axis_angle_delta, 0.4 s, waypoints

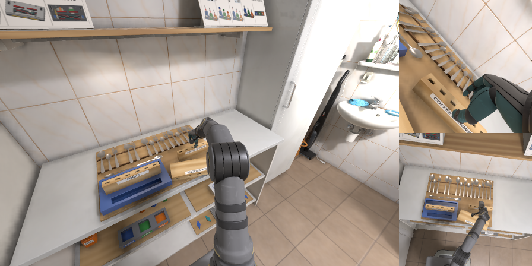R 599 -187 90, 11 0 -99, 99 0 11, 22, tips 13 16 104, 12 64 105, 5 37 62. Base. Head -30 35. Camera 16 114 620, 71 -41 -58, -50 -86 0

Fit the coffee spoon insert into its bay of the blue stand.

position: 0.1 -1.3 -1.2; rotation: -0.32 -0.93 0.18 0.4; gripper: 2.2; thumb: 0.0 -0.1 0.0; index: 0.1 0.0 0.0; middle: 0.0 0.0 0.1
base: 0.0 0.0 0.0
